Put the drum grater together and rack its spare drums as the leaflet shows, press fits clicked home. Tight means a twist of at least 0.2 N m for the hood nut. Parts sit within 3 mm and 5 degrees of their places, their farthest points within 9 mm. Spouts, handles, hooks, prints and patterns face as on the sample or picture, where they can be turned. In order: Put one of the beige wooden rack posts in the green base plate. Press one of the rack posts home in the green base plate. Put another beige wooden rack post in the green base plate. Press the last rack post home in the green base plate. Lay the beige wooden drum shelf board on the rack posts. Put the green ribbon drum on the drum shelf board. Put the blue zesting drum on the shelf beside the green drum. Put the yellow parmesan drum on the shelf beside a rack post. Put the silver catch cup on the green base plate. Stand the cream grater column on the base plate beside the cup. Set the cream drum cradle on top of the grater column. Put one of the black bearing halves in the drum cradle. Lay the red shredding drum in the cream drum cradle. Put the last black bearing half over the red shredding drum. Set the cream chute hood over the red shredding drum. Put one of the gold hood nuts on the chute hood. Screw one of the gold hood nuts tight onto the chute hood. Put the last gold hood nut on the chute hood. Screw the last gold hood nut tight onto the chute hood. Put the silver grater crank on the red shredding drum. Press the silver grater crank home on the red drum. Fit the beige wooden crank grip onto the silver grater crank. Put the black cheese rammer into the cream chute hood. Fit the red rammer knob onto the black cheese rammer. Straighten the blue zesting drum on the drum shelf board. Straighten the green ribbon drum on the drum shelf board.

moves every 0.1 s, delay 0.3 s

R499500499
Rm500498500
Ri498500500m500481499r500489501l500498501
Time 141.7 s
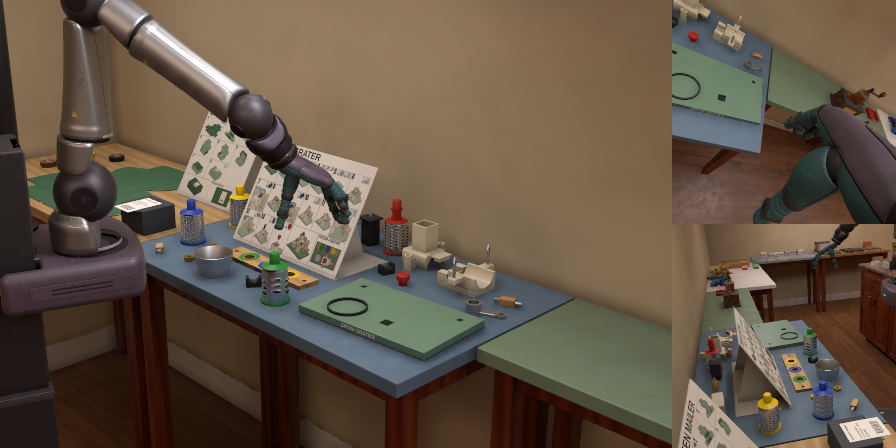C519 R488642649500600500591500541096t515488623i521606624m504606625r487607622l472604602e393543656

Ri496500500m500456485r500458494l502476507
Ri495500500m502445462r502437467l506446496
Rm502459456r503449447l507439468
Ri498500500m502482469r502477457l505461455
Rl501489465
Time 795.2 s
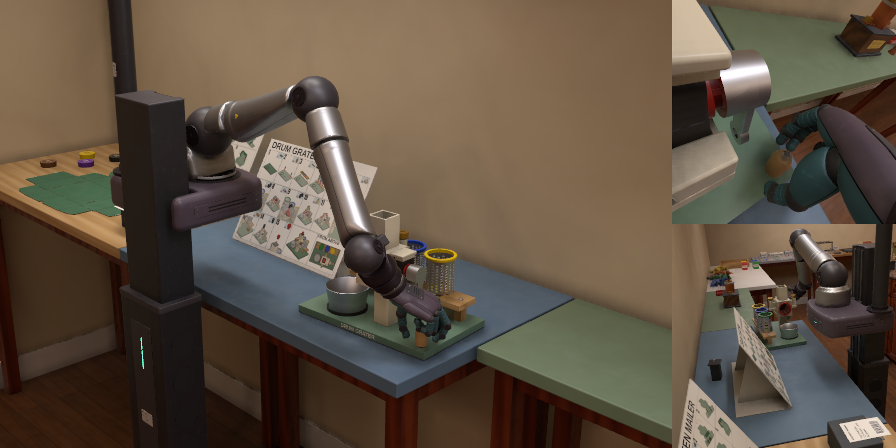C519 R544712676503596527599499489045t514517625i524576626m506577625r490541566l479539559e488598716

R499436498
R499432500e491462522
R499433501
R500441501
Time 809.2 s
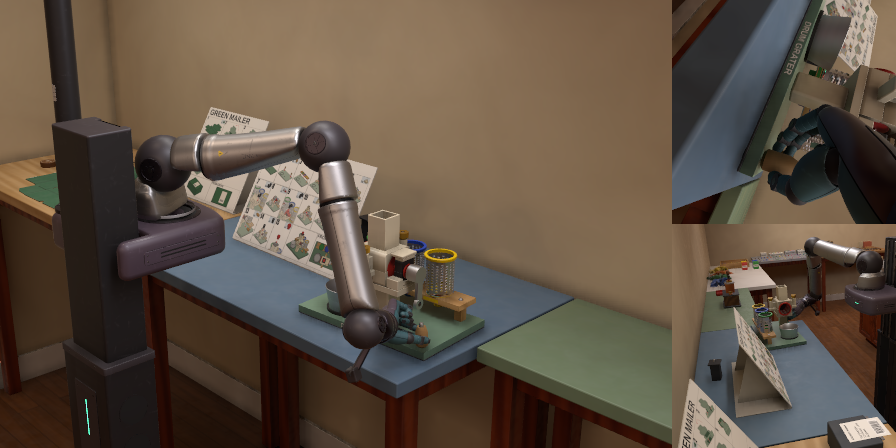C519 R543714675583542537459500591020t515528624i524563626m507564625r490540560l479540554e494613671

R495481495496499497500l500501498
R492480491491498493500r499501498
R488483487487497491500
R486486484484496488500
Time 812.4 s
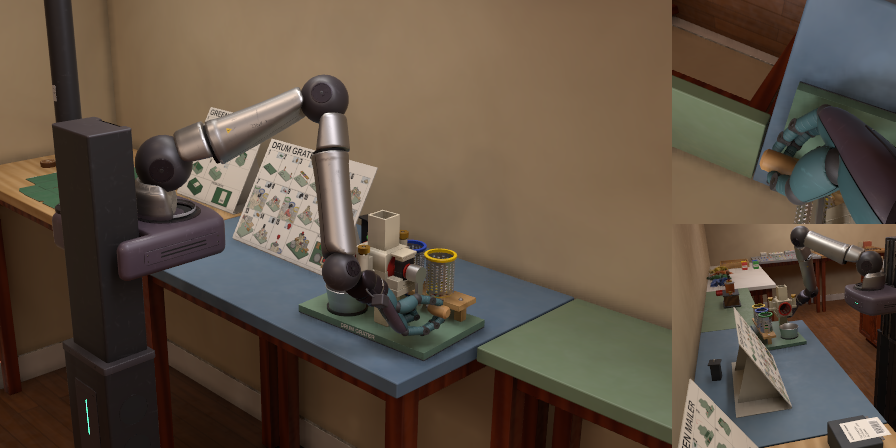C519 R551703681593501537499600500020t516528624i524563626m506563625r490543556l478542550e494597706

hold
R497500502499504498500
R495500505499508498500
R493500508498510497500
R494500507498510497500
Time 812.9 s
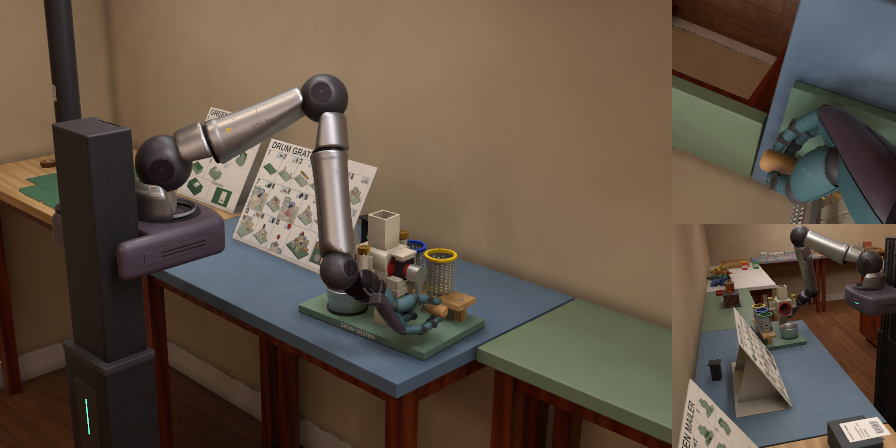C519 R551703681593500537499600500020t516528624i524563626m506563625r490543556l478542550e493597706

R495500505499507498500
hold
hold
hold
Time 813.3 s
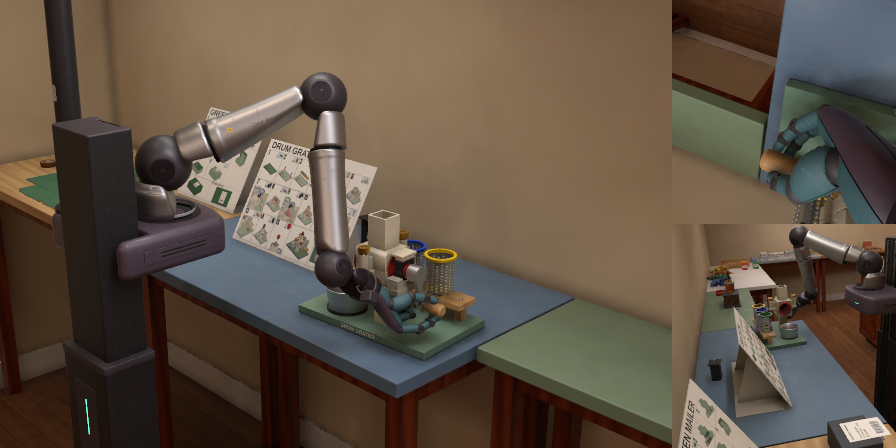C519 R549703683596498528502600498020t516528624i524563626m506563625r490543556l478542550e493597711

Rt501518495m500492497
hold
R498499501
R497500501499499500500
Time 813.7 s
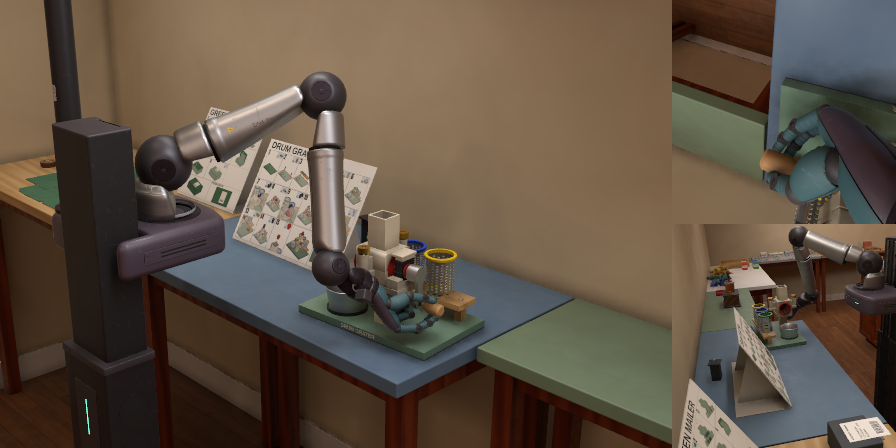C519 R549703683597498525503600498020t516528624i524563626m506563625r490543556l478542550e493597711

R496500502
R495500503
R494499504499499499500
R494499504
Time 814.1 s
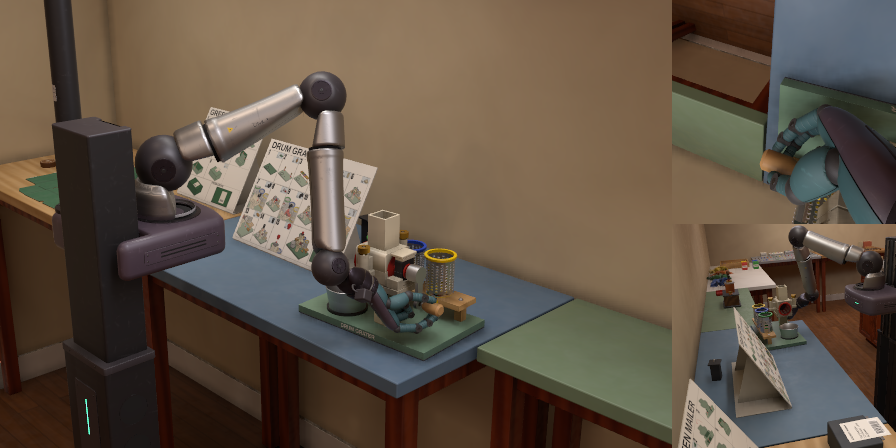C519 R549703684596498526503600497020t515528624i524563626m506563625r490543556l478542550e493597712

R494499504
R499499500500500500500
hold
hold
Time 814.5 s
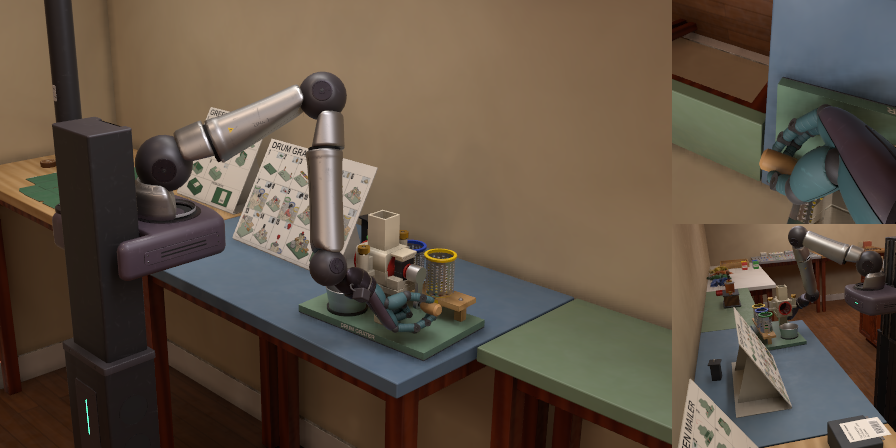C519 R548703684596498527504600496020t516529624i524564626m506564626r490543556l478542550e492597712

hold
hold
hold
R499500500501499501500
R500499498501498502500
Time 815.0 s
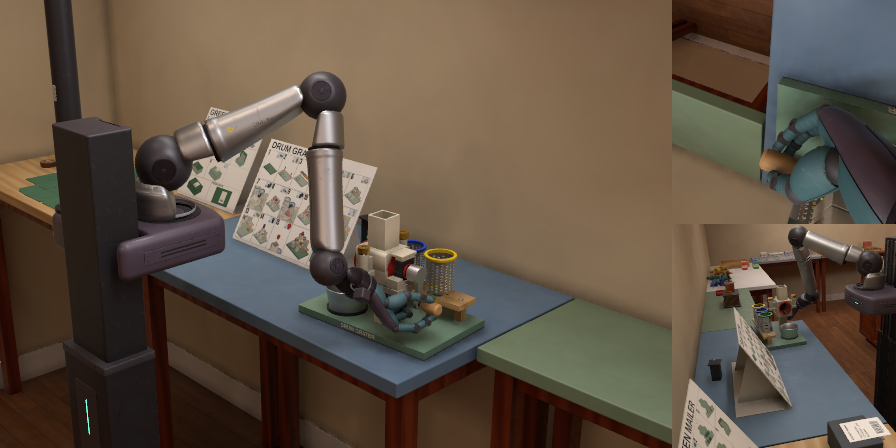C519 R548703684596498527503600496020t516529624i524564626m506564626r490543556l478542550e492597712

R501499497503496503500
R501498496504496503500
hold
R499499498502498502500
hold
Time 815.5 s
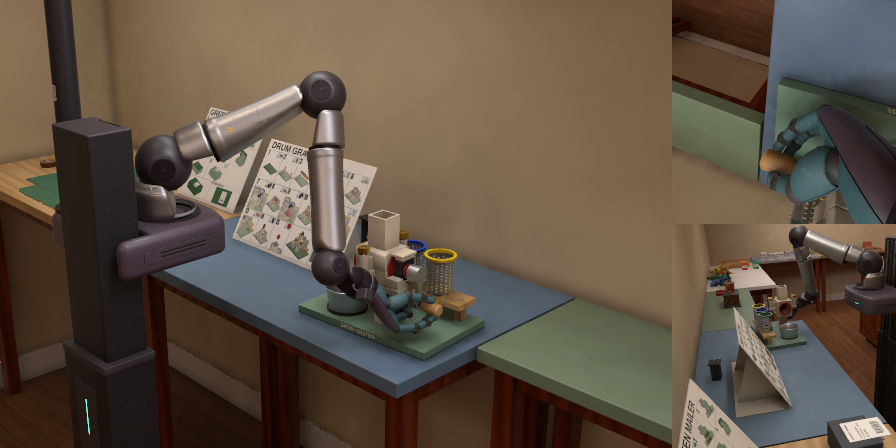C519 R548703684595500530501600499020t515529624i524564626m506564625r490543556l478542550e493596710

hold
hold
hold
hold
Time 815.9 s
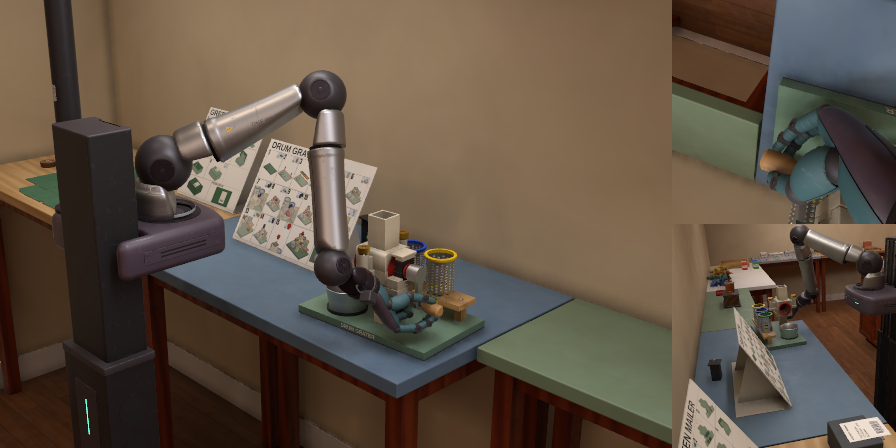C519 R548703684595501531499600501020t515529624i524564626m506564625r490543556l478542550e493596708

hold
R499499499
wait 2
R498499500499501499500
R498499501499503498500
R496499502498505498500
R495499503498505498500t500517495
R493499504498504498500
R494499504
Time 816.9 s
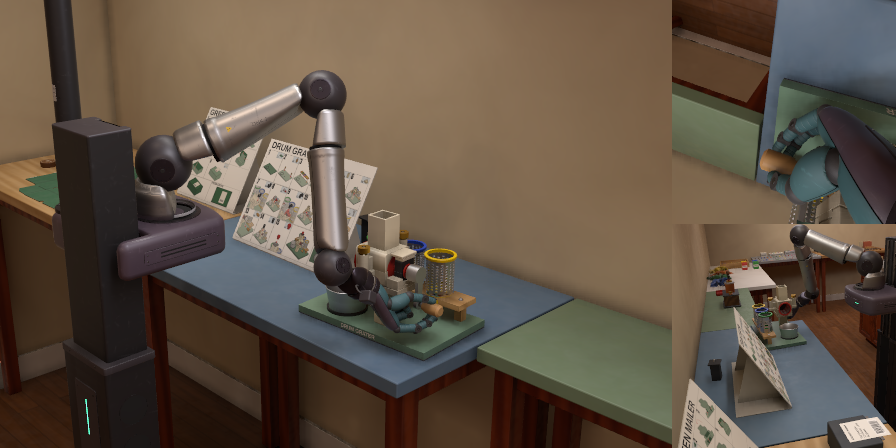C519 R548703683595500530500600500020t515529624i524564626m506564625r490543556l478542550e492596709

R494499505
hold
R499499500
hold
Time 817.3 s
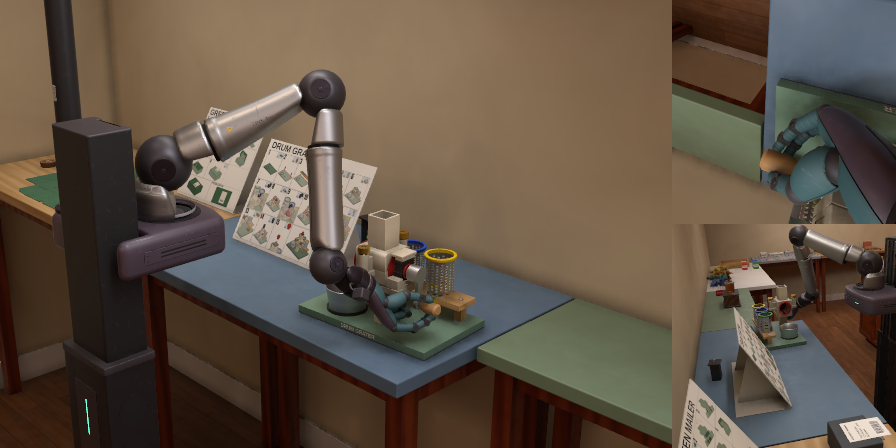C519 R547703684597499525502600498020t515529624i524563626m506564626r490543556l478542550e492596712

hold
hold
hold
hold
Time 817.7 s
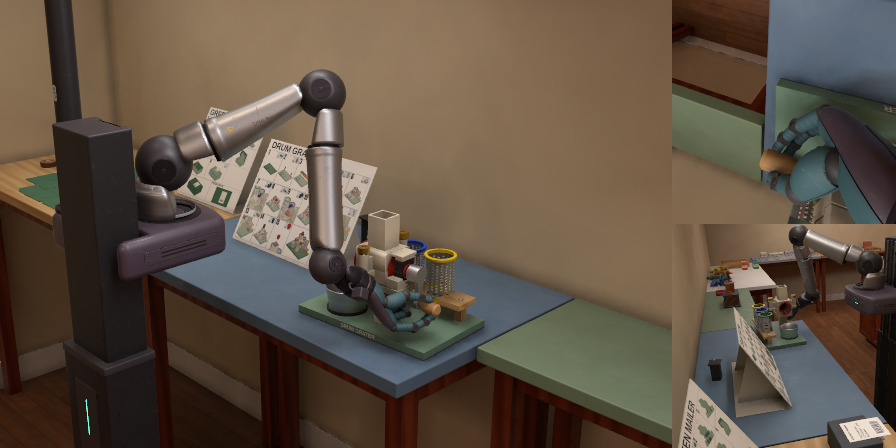C519 R547703684597499525502600498020t515529624i524563626m506564626r490543556l478542550e492596711

R498500501t501517495i499490497m499490495
R497500502
R496500503
R495499504
R495499505
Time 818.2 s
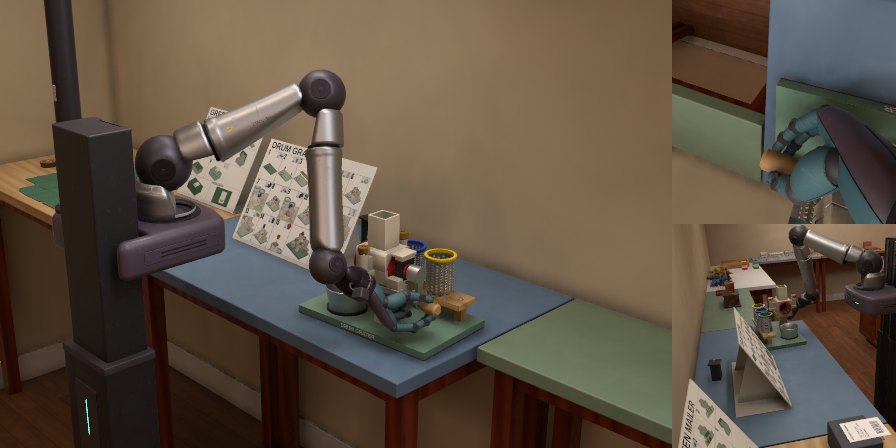C519 R547703684597499525502600498020t515528624i524563626m506564625r490543556l478542550e492596711

hold
hold
hold
R497500503501498501500
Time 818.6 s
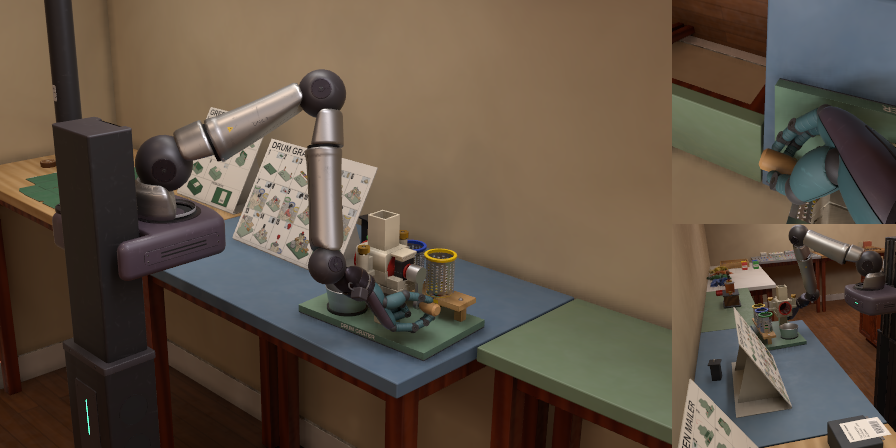C519 R547703684597499525502600498020t516528624i525563626m506564625r490543556l478542550e492596712

R499500501502494502500
R501500500503492503500
R499500501503491503500
R497500502503493502500
R495500504
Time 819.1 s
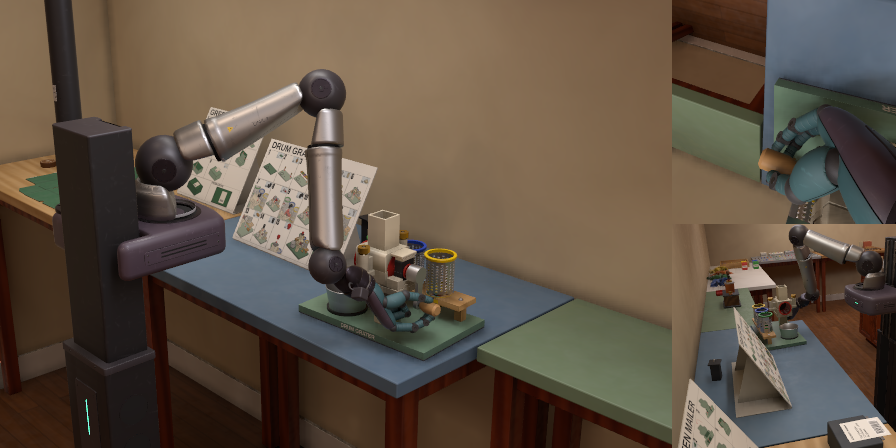C519 R547703684596500528501600499020t517528624i525563626m506564625r490543556l478542550e492595710

R494500505
hold
Rt498517495m500491496
hold
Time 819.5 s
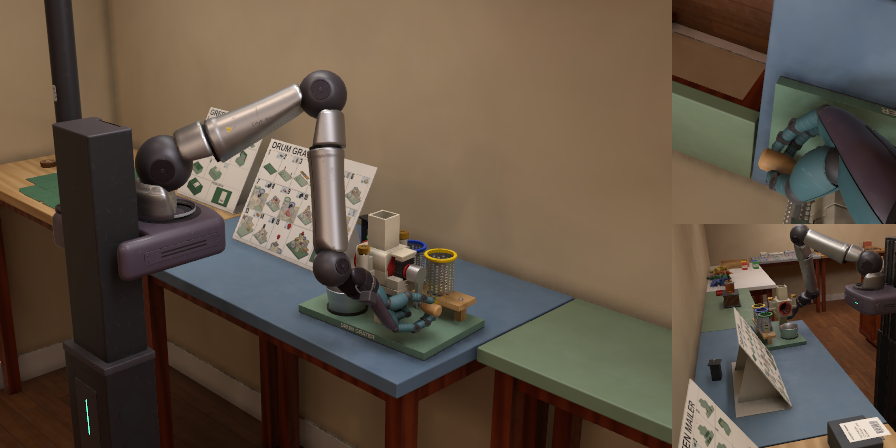C519 R548703685594501534499600502020t517528625i525563626m506564625r490543556l478542550e493595708

hold
R498499500500502501500
R497499500500506501500
R496499500500511501500
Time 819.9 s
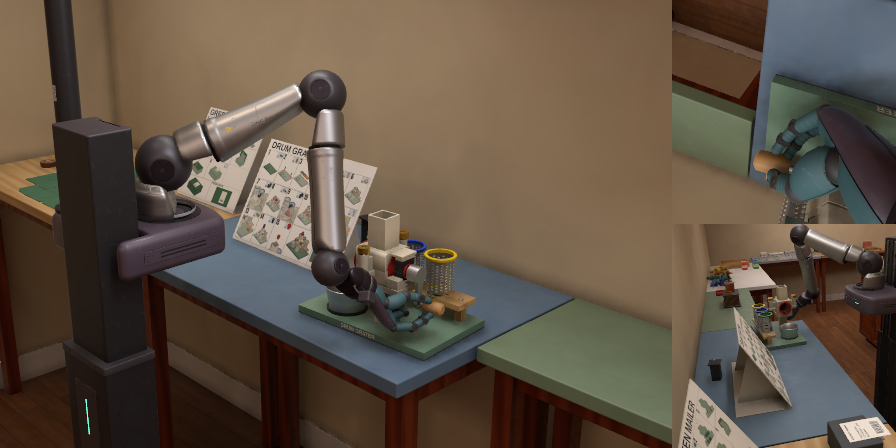C519 R547703686594501534499600502017t517530624i524560625m506563625r490543556l478542550e493595708

R495499499501513501500
R495498499501511501500
hold
hold
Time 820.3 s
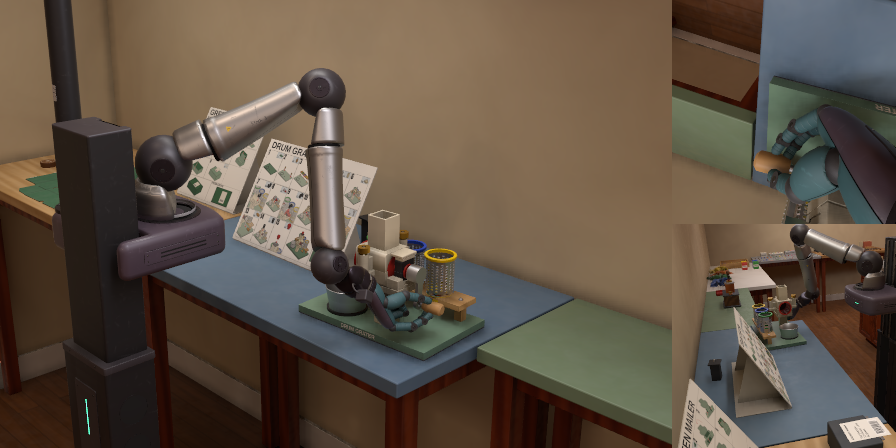C519 R546704685596502527498600502017t516530624i524560625m506563625r490543556l478542550e492594710

hold
hold
hold
hold
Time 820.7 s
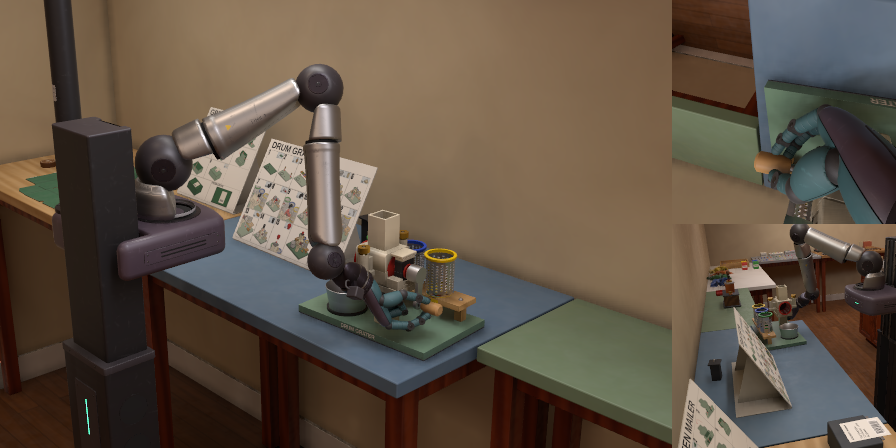C519 R546703685598502520497600503017t515530624i524560625m506563625r490543556l478542550e491593711

hold
R500499499
R500499499501500500500
R499499498502501502500
R498499499503501503500
hold
R497499501
hold
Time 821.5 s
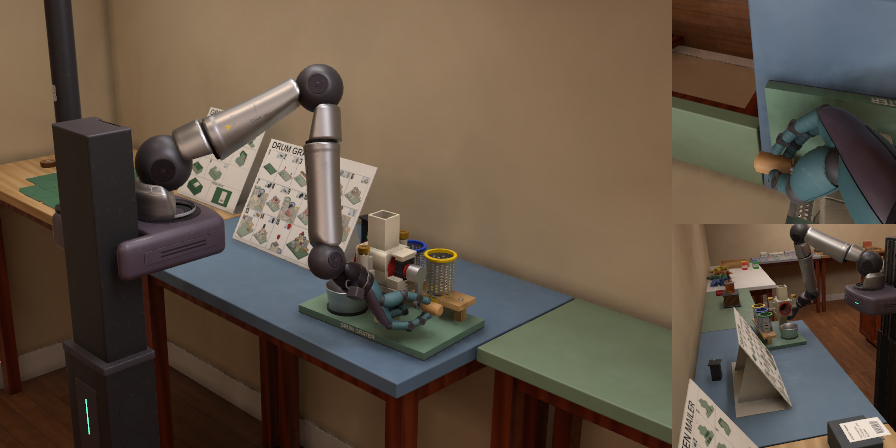C519 R546703684598503519496600504017t515530624i524560625m506563625r490543556l478542550e491592710

R497499502
hold
R497499502
R496499502
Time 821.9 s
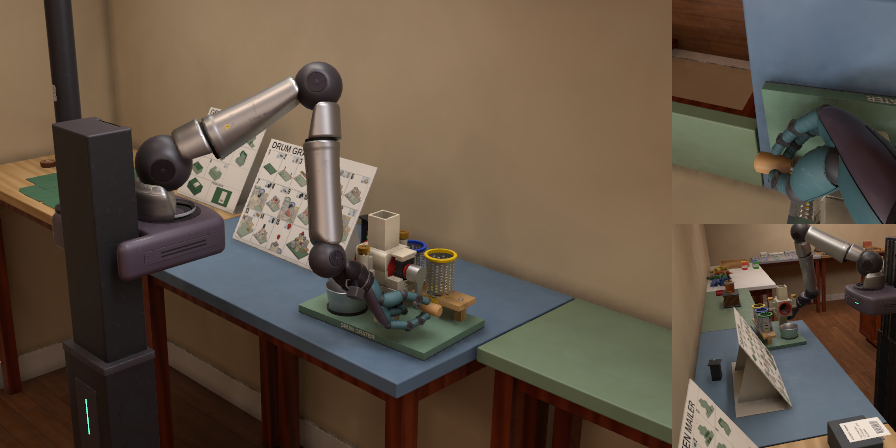C519 R545703685598505519494600506017t515530624i524560625m506564625r490543556l478542550e490591710

hold
R499499500
hold
hold
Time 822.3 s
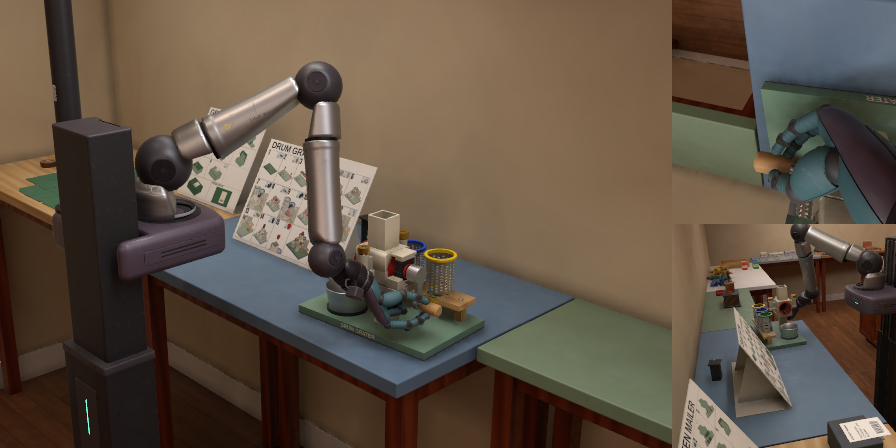C519 R545703685598505519494600506017t515530624i524560625m506564625r490543556l478542550e490591710

hold
Ri499495499m500490497
Rt502505498i499497499m500498500
Rt502504499m500499501
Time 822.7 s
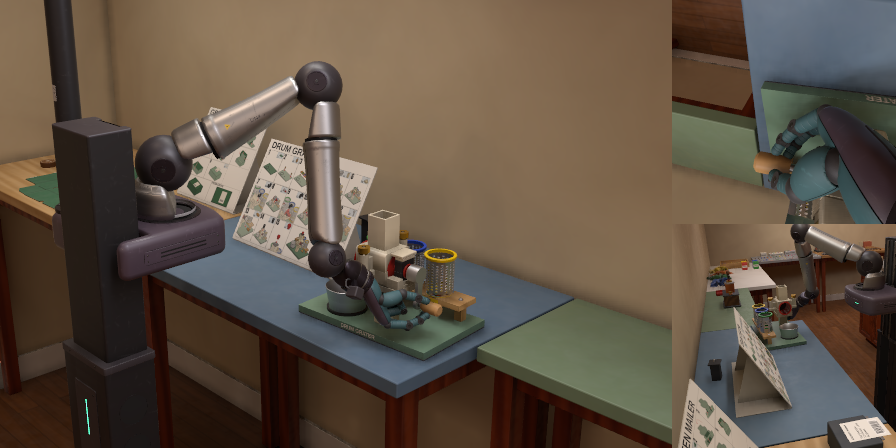C519 R545703685598505519494600506004t515538622i523556623m506559623r490543556l478542550e490591710

Rt500491504i501502502m500503503r500498508l501498507
Rt499493504m500501503r500498511l501497509
Rt500496504i501500502m500499503
Rt500502502i500497501m500497501r500500504
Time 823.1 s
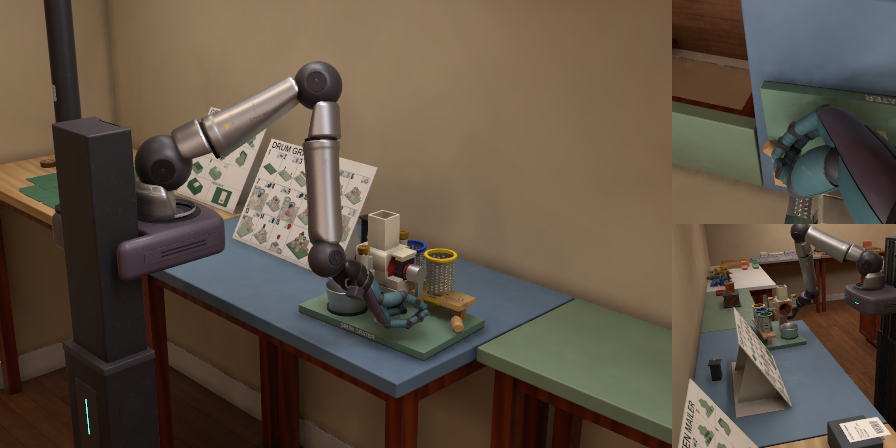C519 R545703685598505519494600506000t516544620i523554623m506555622r490542556l478542551e490591710

Rt500504500i500495500m500495500l500500501
Ri500498499m500498499
Rt501510497i499495498m500495498r500500498l500500499
Rt502515494i498493497m500493496r500500497l501500497
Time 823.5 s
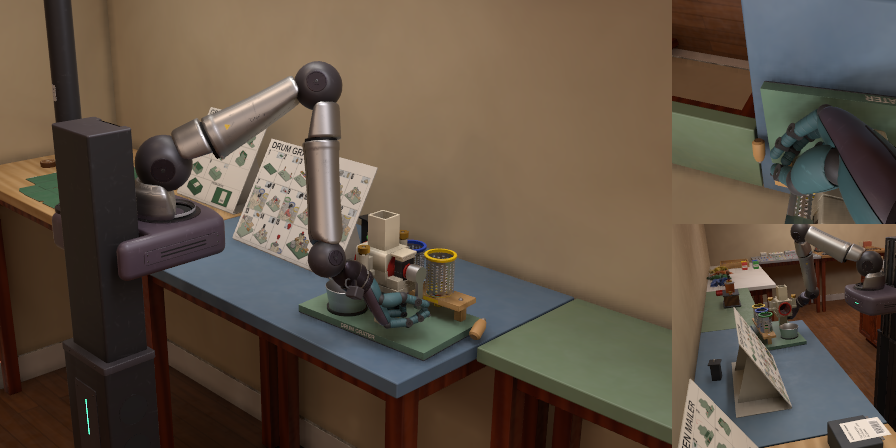C519 R545703685598504519494600506000t515539625i524554626m506554626r490540566l479539559e490591710

Rt502515494r500500497
Rt500505498i499497499m500498499r500500497l501501497
Rt500501500i500498500m499499500r500500497l501500498
Rr500500497l500500498
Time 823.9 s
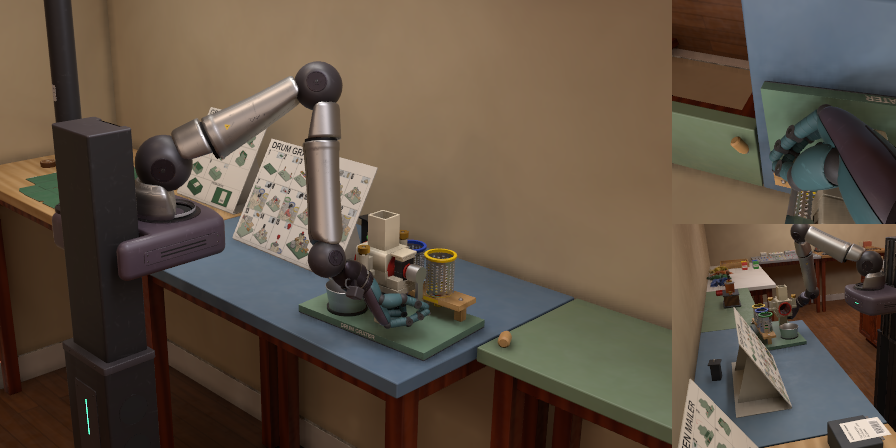C519 R545703685598504519494600506000t515544623i524551625m507551624r490540564l479539557e490591710

Rt500503499r500501498l500501499
Ri499498499
Rl500501500
hold
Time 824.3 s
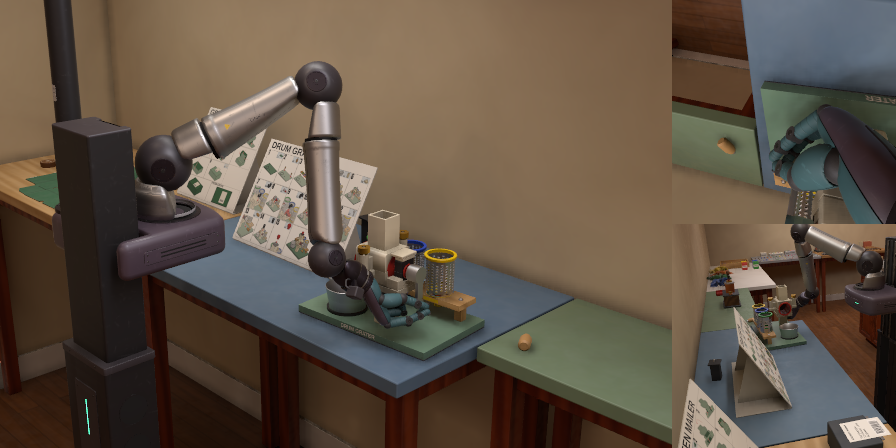C519 R545703685598505519494600506000t515542624i524551626m506551625r490540561l479539555e490591710

hold
hold
hold
Rr500500501
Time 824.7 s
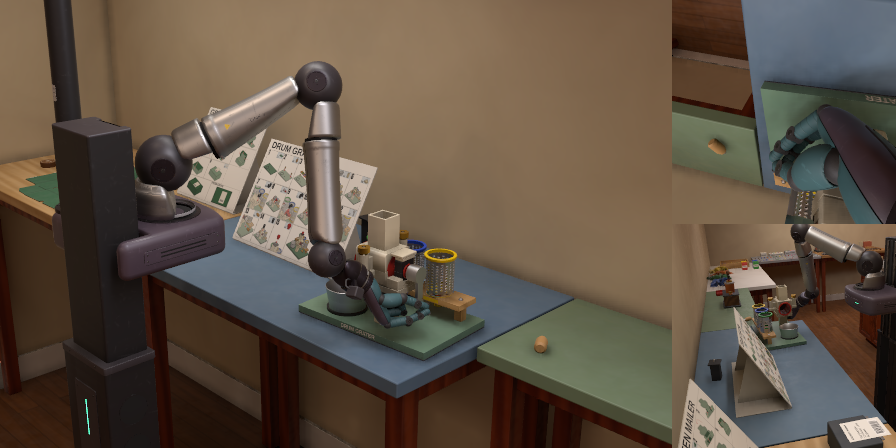C519 R545703685598505519494600506000t515543624i524551625m506551625r490541560l479540554e490591710

hold
hold
hold
hold
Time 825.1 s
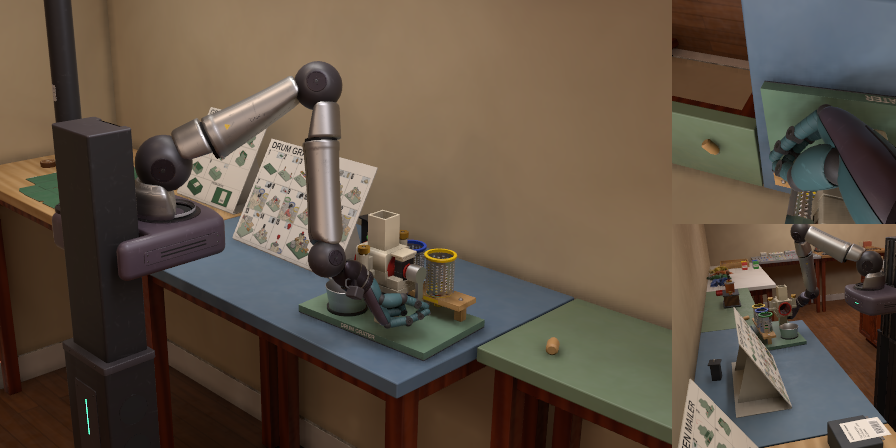C519 R545703685598505519494600506000t515543624i524551625m506551625r490541560l479540554e490591710

hold
hold
hold
hold
